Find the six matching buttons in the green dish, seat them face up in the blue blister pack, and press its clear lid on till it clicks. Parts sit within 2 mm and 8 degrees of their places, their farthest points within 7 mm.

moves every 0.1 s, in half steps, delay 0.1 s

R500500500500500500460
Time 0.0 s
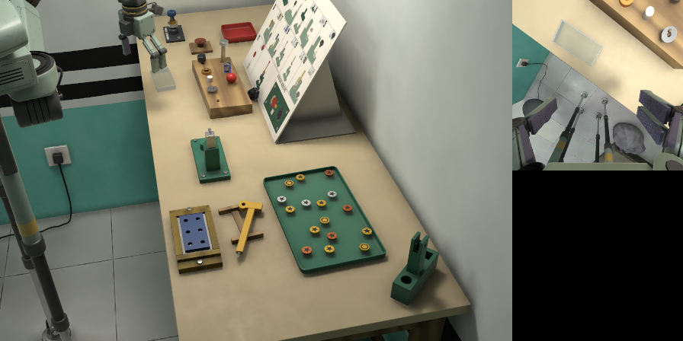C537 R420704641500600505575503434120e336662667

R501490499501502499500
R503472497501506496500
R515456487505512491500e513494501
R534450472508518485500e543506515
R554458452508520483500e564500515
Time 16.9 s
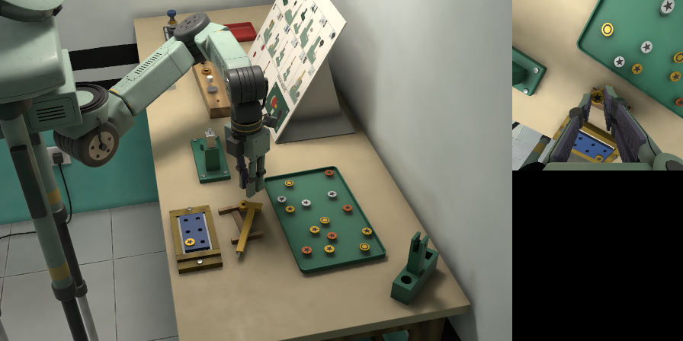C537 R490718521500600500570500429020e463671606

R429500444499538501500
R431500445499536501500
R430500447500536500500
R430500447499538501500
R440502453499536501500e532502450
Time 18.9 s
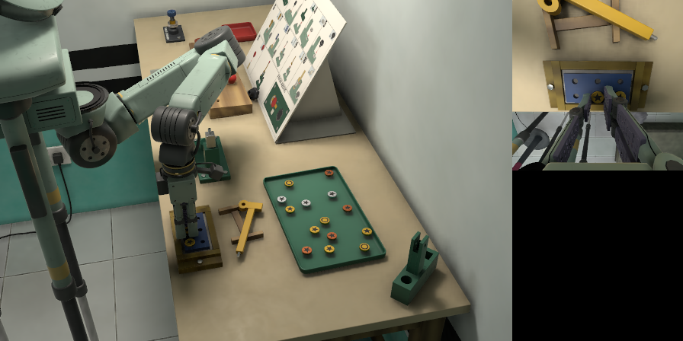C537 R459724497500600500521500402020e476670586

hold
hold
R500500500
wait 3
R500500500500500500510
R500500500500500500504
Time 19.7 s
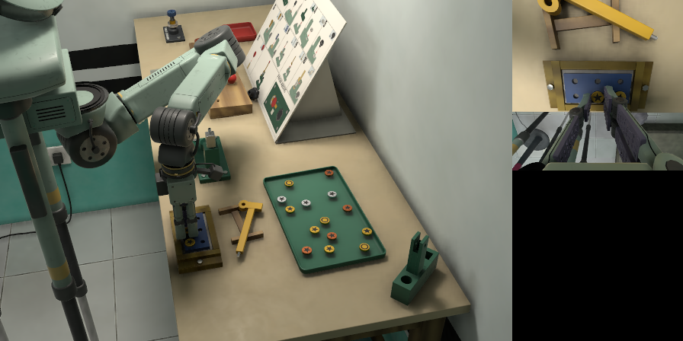C537 R459724497500600500521500402020e476670586

hold
hold
R500496500
R503482500
R517474499
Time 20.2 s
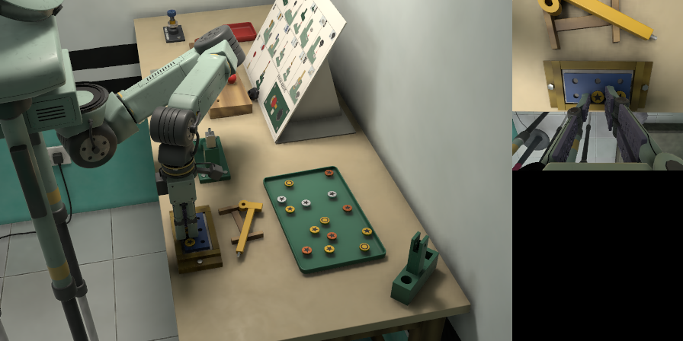C537 R459724497500600500521500402024e476669586

R546482494501498501500
R576492488501496501504
R593498484500494500500
R596500484499494499500e512516487
R596500484500496500500e516518479
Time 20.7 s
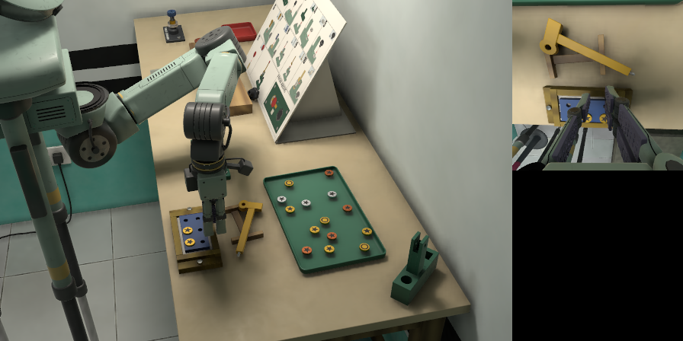C537 R476720495499600500524501403024e476670584

R598502484500496500500
R600502483500494497500
R598500484500494497500
R598500484500496497500
R598500484500496497500
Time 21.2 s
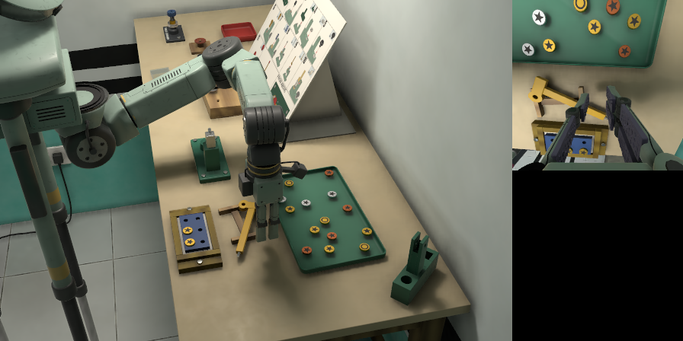C537 R502720491499600501528501404028e480673578

R597500483499496499500
R597500483499496499500
R590504484500494497500
R577508486
R552512491500498497500
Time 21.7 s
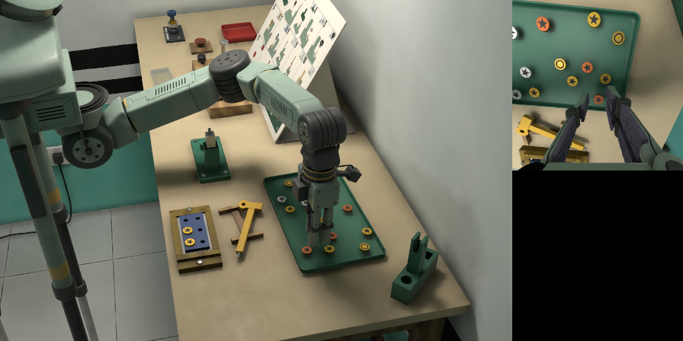C537 R527720487499600501533501405028e484675566

R528512496500498497500
R513508498
hold
R499500499500500500500
hold
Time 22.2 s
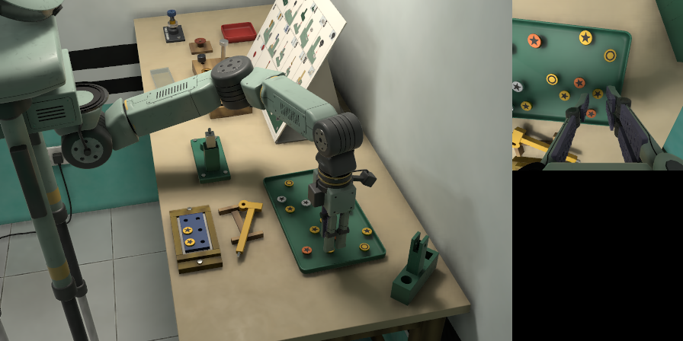C537 R532723486500600501533501406028e486677561

R500504500
R500514500499500499500
R500524500
R500524500
R500518500
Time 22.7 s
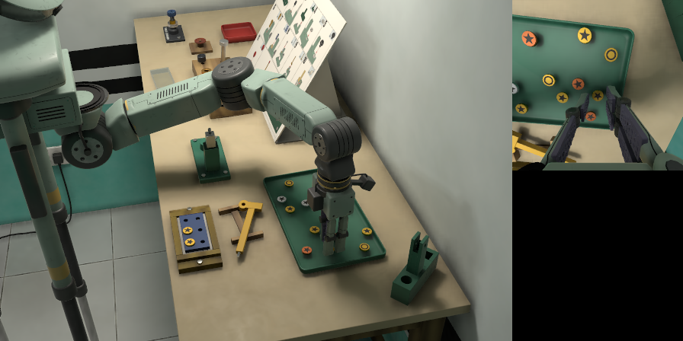C537 R532726486500600500533500406028e486678562

R500508500
R500504500
hold
R500500500500500500488
R500500500
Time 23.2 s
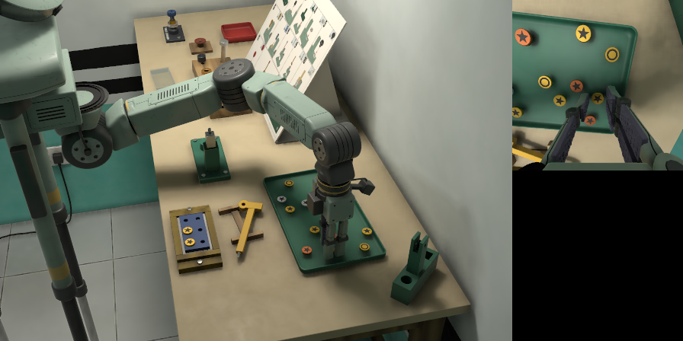C537 R532728486500600500534500406028e486679562

hold
hold
R500494500
R500478500
R489460501
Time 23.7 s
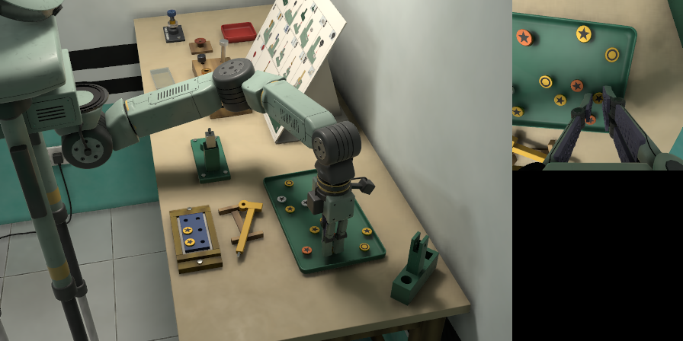C537 R532726486500600500534500406016e486678562

R465450503500502500500
R439458504e489480527
R414476505500504500500e489488539
R398494508
R393500508500502503500
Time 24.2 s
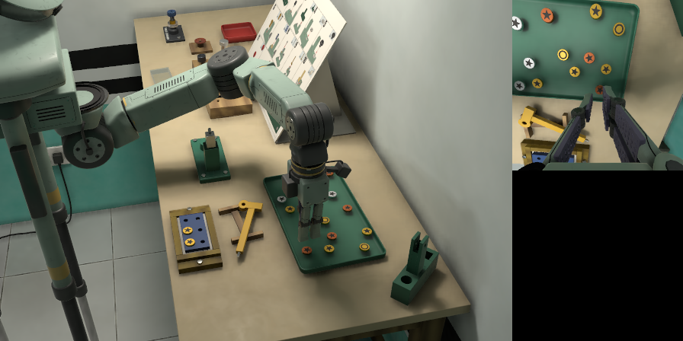C537 R517717487501600500531500405016e484674567

R393500508500502503500
R391502506500504503500
R391502506
R391500506500504503500e490492520
R396500508e492492515
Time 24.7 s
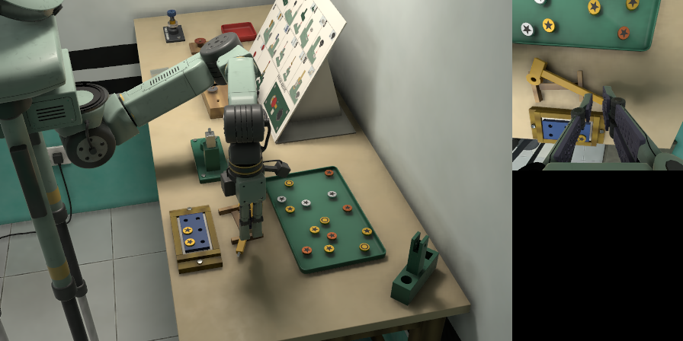C537 R489718488500600500529500404016e480670577

R401504507500502503500e492490509
R417510505500502500500e495492506
R448518504
R473520500
R490514499500500503500
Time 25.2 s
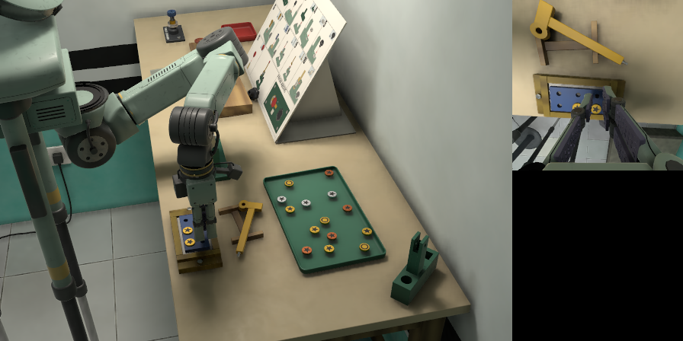C537 R468720490501600500527499404016e478668580

hold
R500500500
hold
R506498500500500500512
R523492499
R545490498
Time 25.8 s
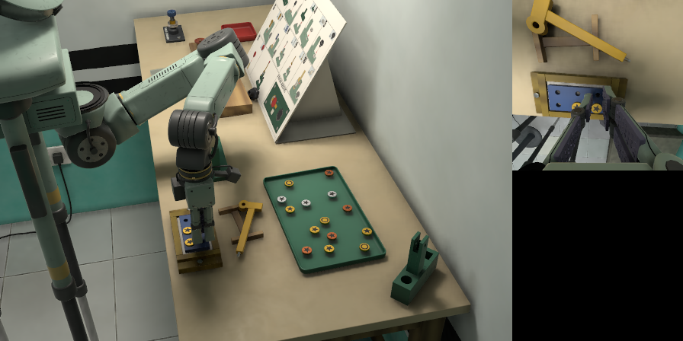C537 R468721490500600500527500404019e478668579

R575494495500498500500
R596498493500496500500
R606500491500496500500
R610500492500496500500e515518478
R609500494e516520474
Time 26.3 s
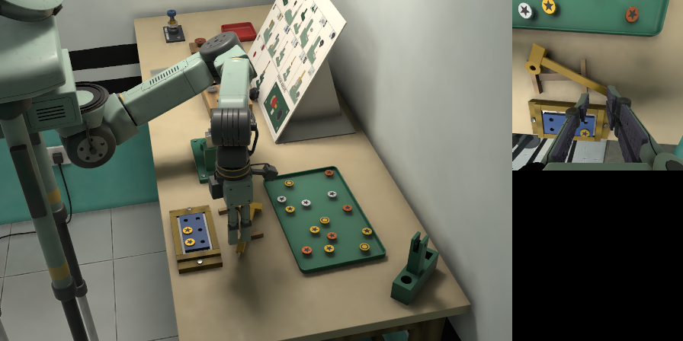C537 R491719488499600500530500404028e480672576

R610500492
R611500491500498497500
R607502492500496497500
R606502494500496497500
R592506494
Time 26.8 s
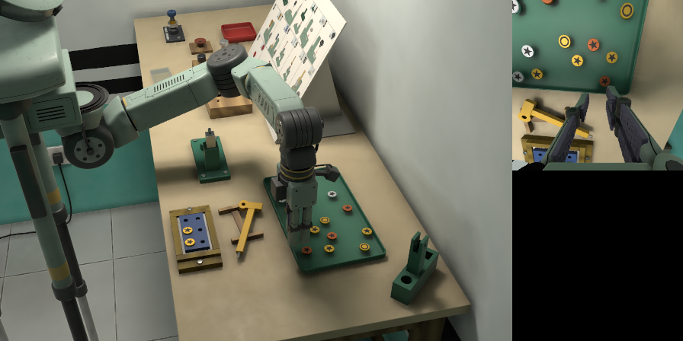C537 R517720487499600500532500405028e484674569

R565512494500498497500
R537514495
R514508497
R503502500500500500500
hold
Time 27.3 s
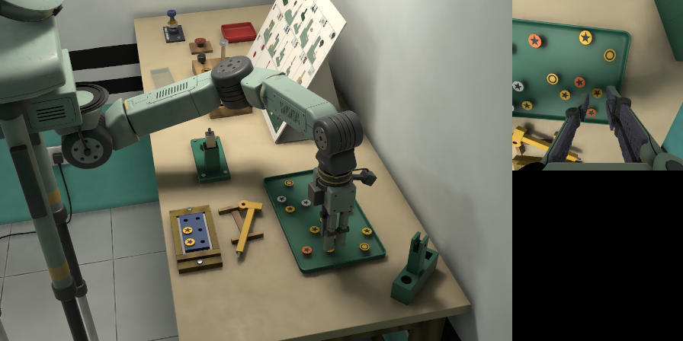C537 R532722486499600500533500406028e486677561

hold
R500516500499490499500
R499530501500484497500
R500530503500488497500
R500520500
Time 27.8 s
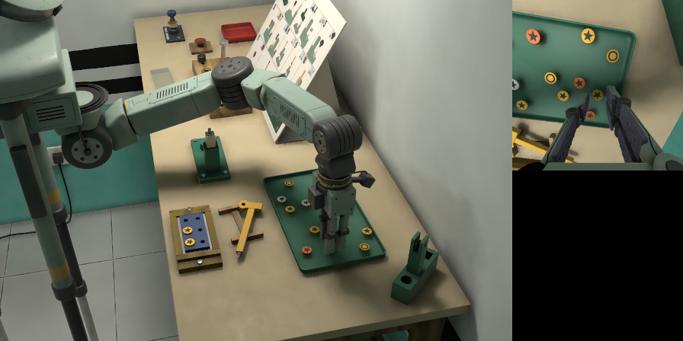C537 R532725486500600500539500408028e486678562

R500512500
R500506500
R500502500
R500500500500500500488
R500500500
hold
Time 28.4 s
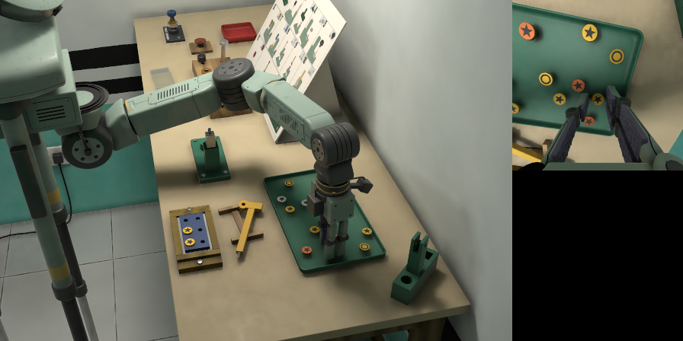C537 R532728486501600500541499409028e486679563

hold
hold
hold
hold
hold
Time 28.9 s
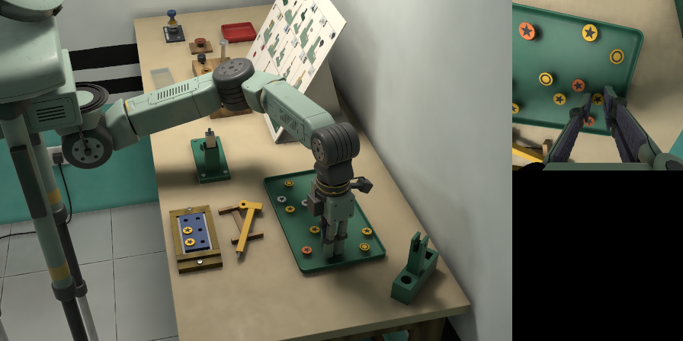C537 R532728486501600500541499409020e486679563

hold
R500500500500500500496
R500498500
R500482500
R494464500500502500500
R473452500500504500500
R448452504501506501500
R421470507501506501500
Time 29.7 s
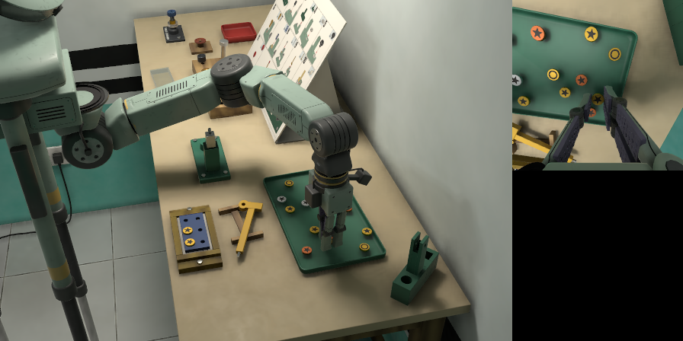C537 R530722486501600500539499408020e485676564

R403488506499506501500e489492542
R394498506499506501500
R396502508500504503500
R391502506500504503500
R391500506500506503500
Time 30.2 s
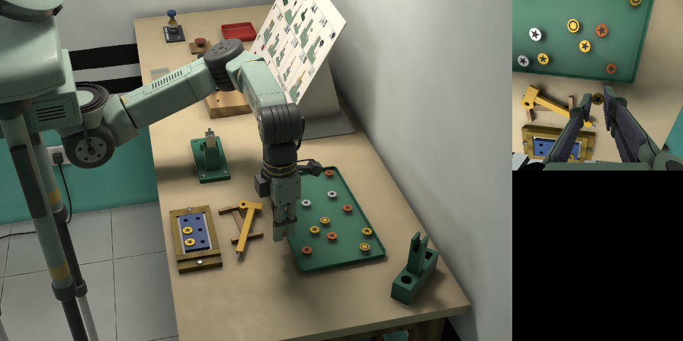C537 R505718488501600499534499406020e481672574

R391500506500506503500
R391502506500506503500e492492515
R400502506501506501500e496494507
R411506506501506501500
R438516503
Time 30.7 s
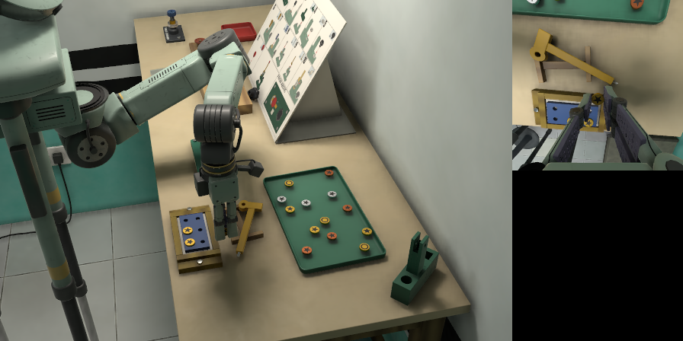C537 R474718489501600500528499404020e478668579

R467524500
R489518501
R497506500
hold
R500500500
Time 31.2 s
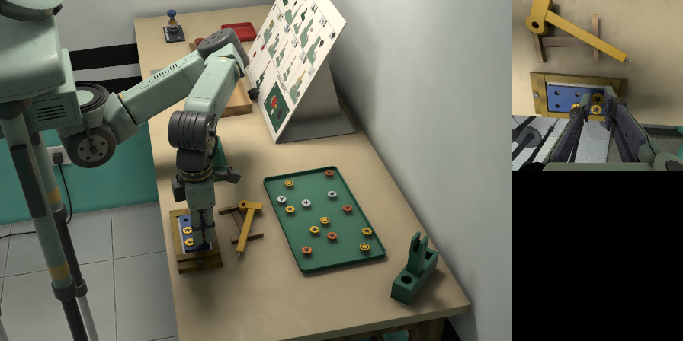C537 R468722490500600500528500404020e478668579

R500502500
R500504500
R500508500499502501500
R500510500
R500510500
R499510501
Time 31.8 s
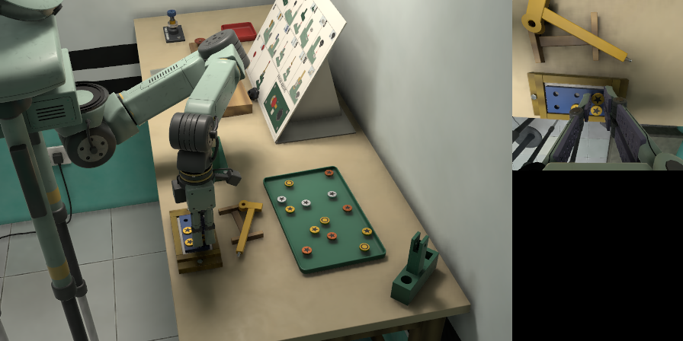C537 R468723490500600499527499404020e479670580

R499510501
R500506500
hold
hold
R500500500
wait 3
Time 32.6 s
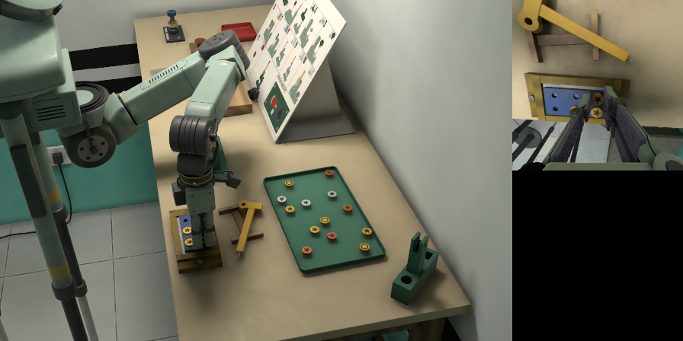C537 R467724490500600499527499404020e479670580

R500500500500500500510
R500500500500500500504
hold
hold
R501496501
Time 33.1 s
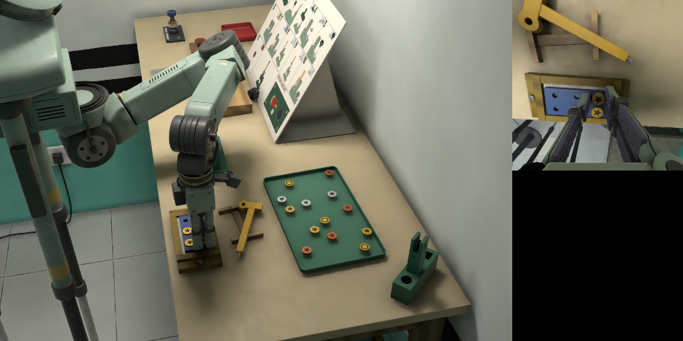C537 R467724490500600499527499404024e479670580

R504482501
R520474502500502500500
R554480509500506500500
R584492514500510500505
R603498518500510500500
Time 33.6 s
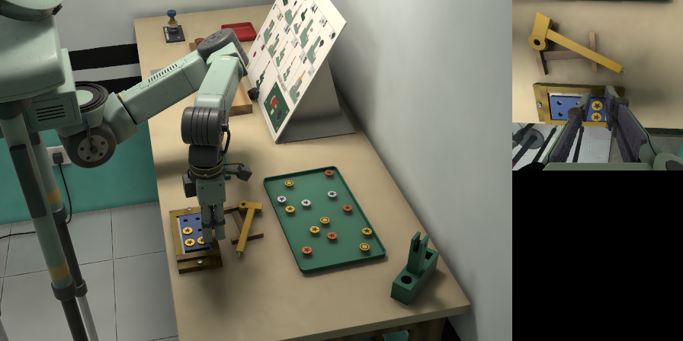C537 R478720492500600499523499403024e478671582

R606500518501510499500e507524507
R603500518501510499500e508522500
R603500518501510499500e508520497
R604500519501510499500
R603502518501510499500
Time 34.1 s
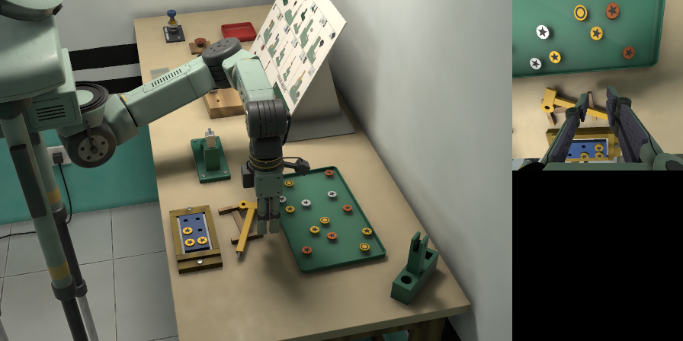C537 R503720496499600500515500401029e480675582

R597504515500510497500
R586506513500508497500
R561512510500506497500
R533514506500504497500
R513508501
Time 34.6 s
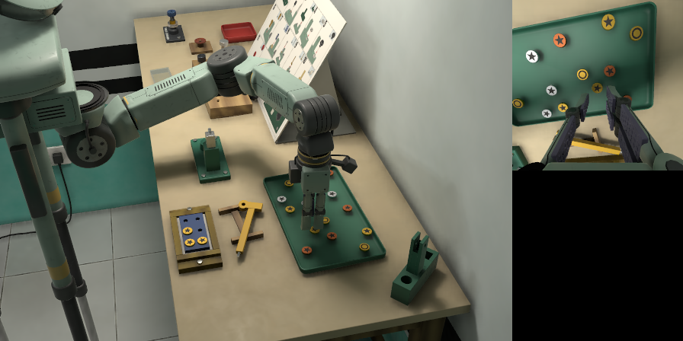C537 R524722500499600500507500400029e482678578

hold
hold
R500500500
R501504501
R501516501500502500500
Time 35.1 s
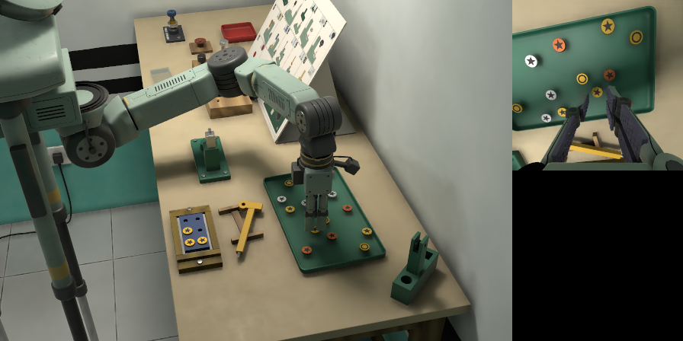C537 R525723500500600500507500400029e483679578

R500526500
R500524500
R500516500
R499510501
hold
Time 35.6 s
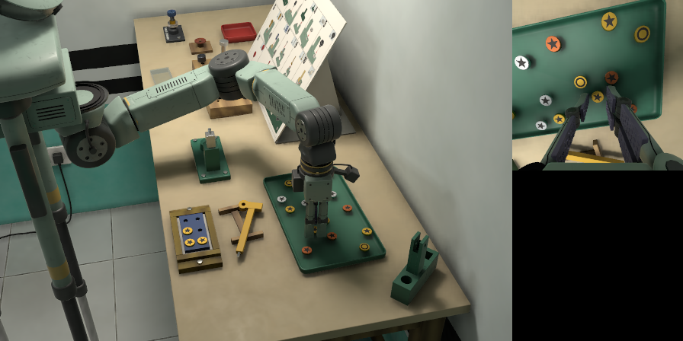C537 R525728500500600500506500400029e483681579

R500502500
R501500499500500500487
hold
R500500500
hold
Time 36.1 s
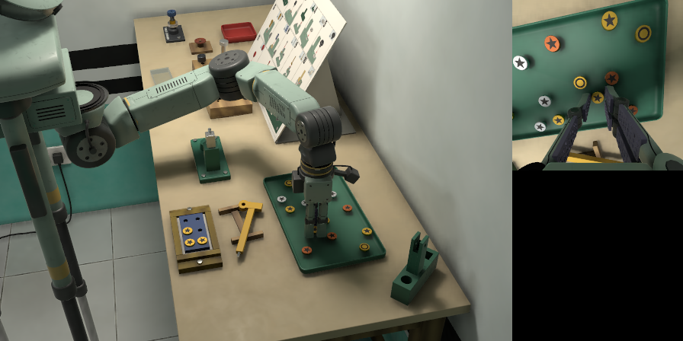C537 R526728500500600500506500400021e483682579

hold
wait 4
R500488500
R497472500
R483456501500498500500
R465446503500496500500
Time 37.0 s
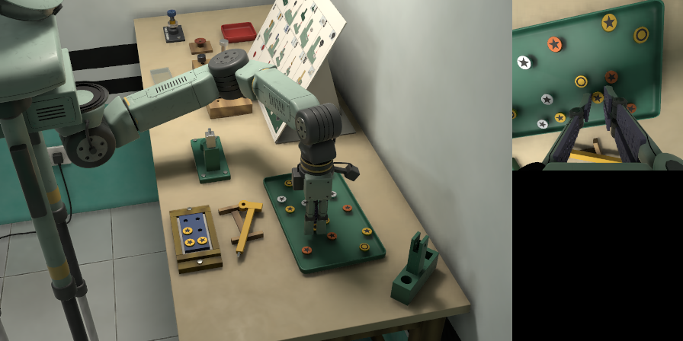C537 R525724500500600500506500400020e482679579

R438460506500494500500
R414484508500494500500
R403498509e482498540
R400500509500496503500
R401500510500494503500
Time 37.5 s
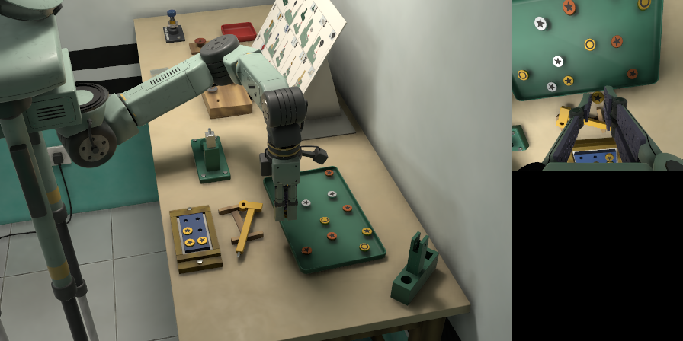C537 R505717502502600500510500401020e477675587

R400500509500494503500
R400500509500494503500
R400500509500494503500
R400502509500494503500e485490516
R400502509500494503500e488490513
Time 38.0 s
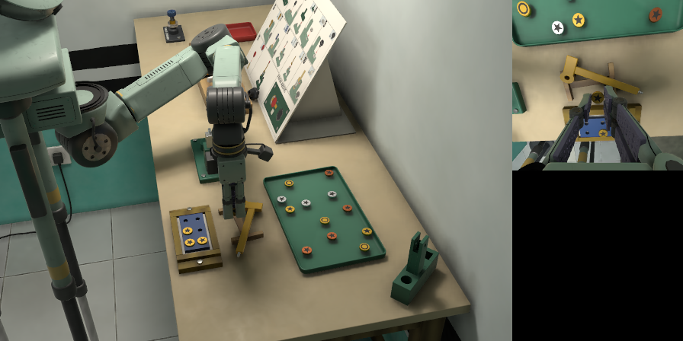C537 R478717505501600500516500401020e472671594

R410504507e490488508
R417506505499496501500e490486505
R442514504e496496502
R468522503500498503500
R487518499
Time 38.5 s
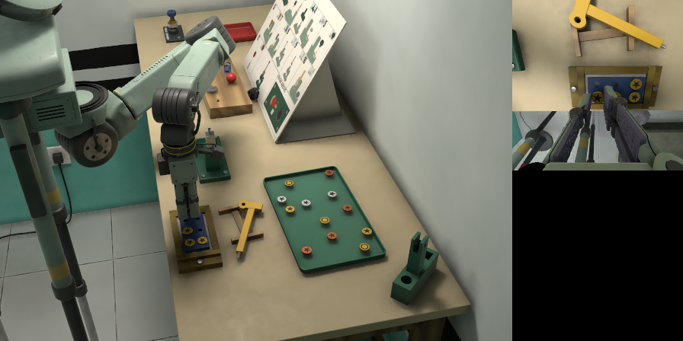C537 R458719506501600500519500402020e470668595

hold
R500500500
hold
hold
R500504500
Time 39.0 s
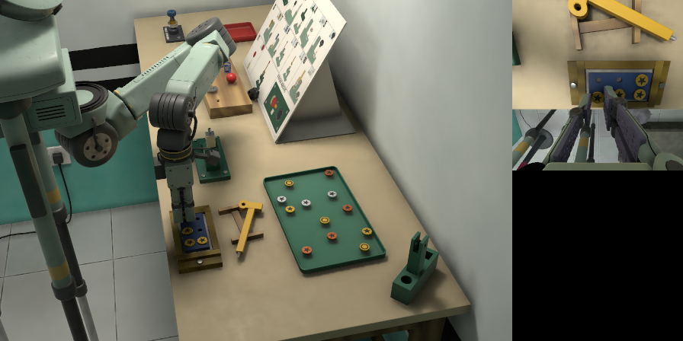C537 R457721506500600500520500402020e470669595

R501508499
R501510499499498499500
R500510500
R499510501
R500510500
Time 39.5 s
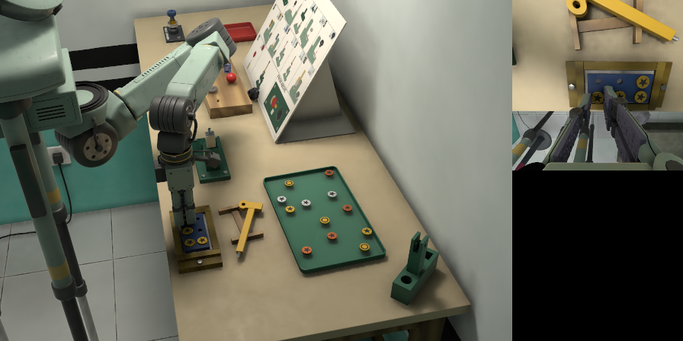C537 R457723506500600499521499402020e470670596

hold
hold
R500500500
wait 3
R500500500500500500510
R500500500500500500505
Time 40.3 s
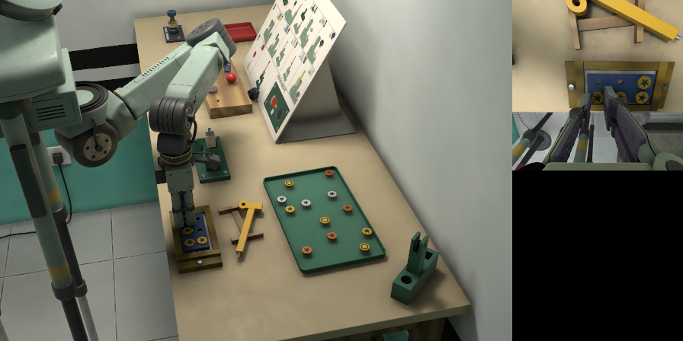C537 R457724506500600499521499402020e470670596

hold
hold
R500498500
R504486501
R517476502500502500500
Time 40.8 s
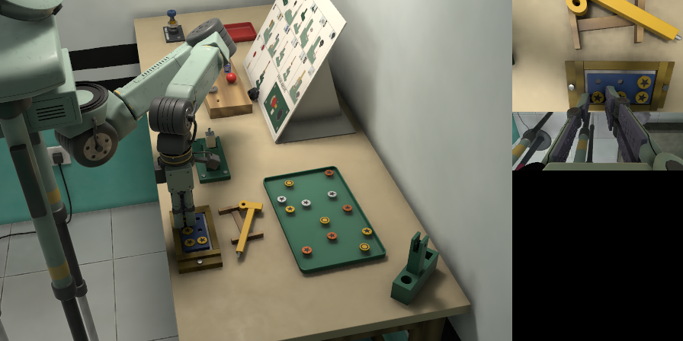C537 R457723506500600499521499402025e470669596

R549480509501504501500
R580490513501506501503
R597498518501506499500e503528514
R606500521501508499500
R607500519500508500500
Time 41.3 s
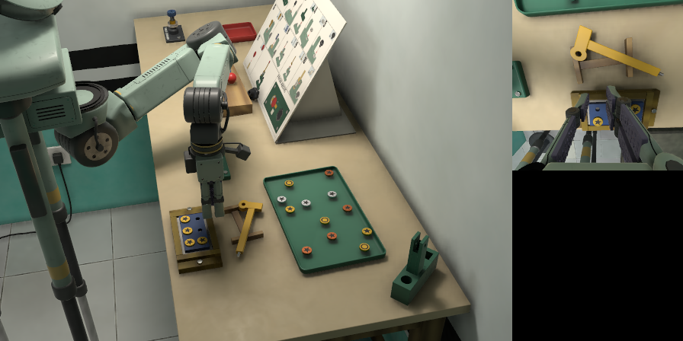C537 R475720510500600500516500401028e470673598

R607500519501506499500
R604500519500506497500
R604500519500508497500
R600504518501508499500
R591506516501506499500e506488484
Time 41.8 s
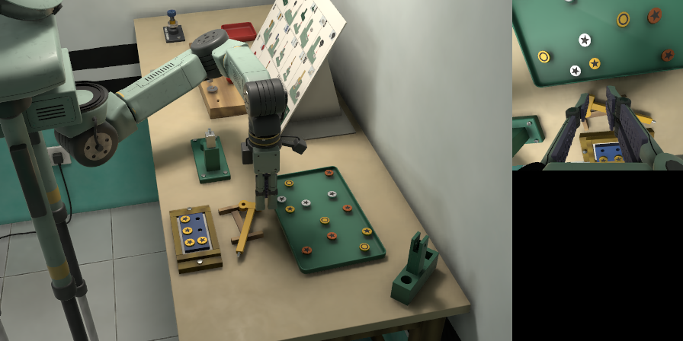C537 R503720515499600500509500400028e472678598

R566510511500504497500e501484490
R538512505500504497500
R517510502
R506504500
hold
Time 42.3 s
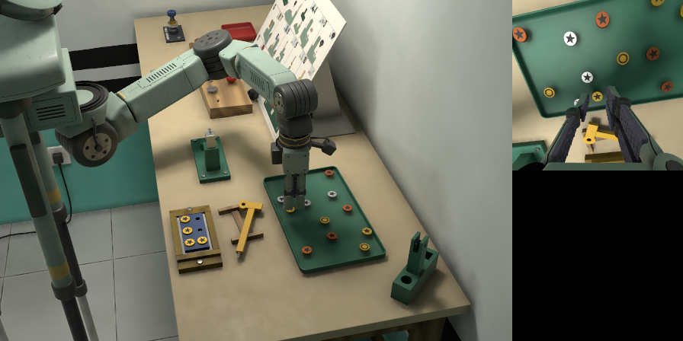C537 R515723517500600501506501400028e474677595

hold
R500514500
R499524501499498499500
R499526501
R500520500
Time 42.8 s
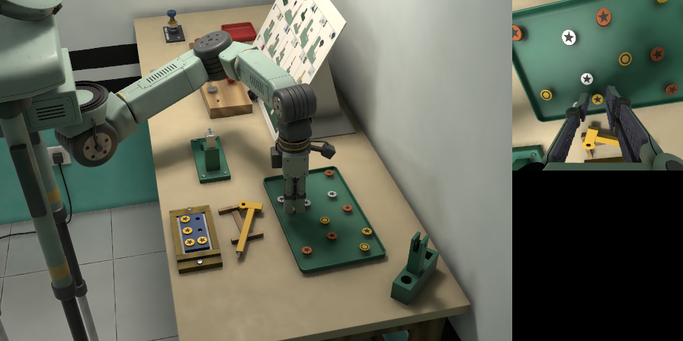C537 R515726517501600500507500400028e473678596

R500512500
R500506500
hold
hold
R500500500500500500488
hold
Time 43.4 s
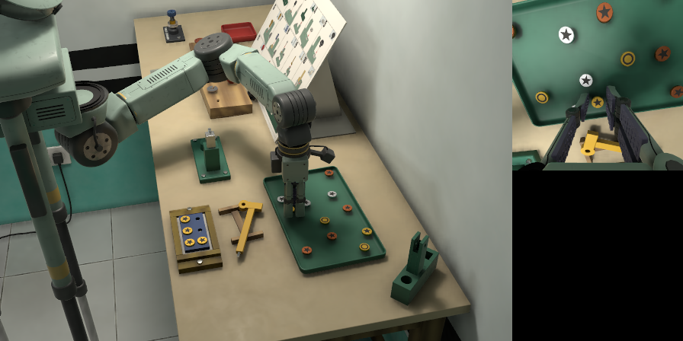C537 R515728517501600500507500400028e474679597

hold
hold
hold
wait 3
R500492500
R500474500
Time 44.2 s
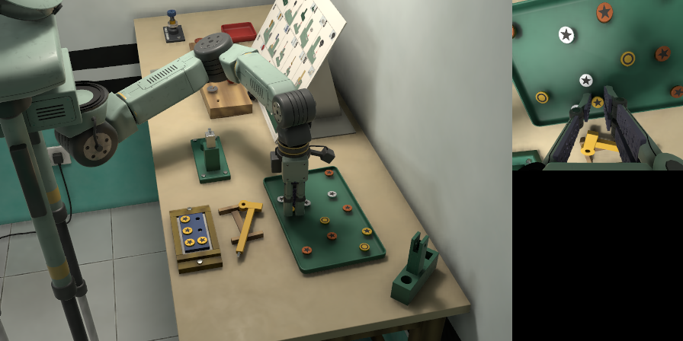C537 R515728517501600500507500400020e474679597

R488458495500498500500
R465450487500494500500
R439458477501492501500
R418478468501492501500
R405496465500494500500
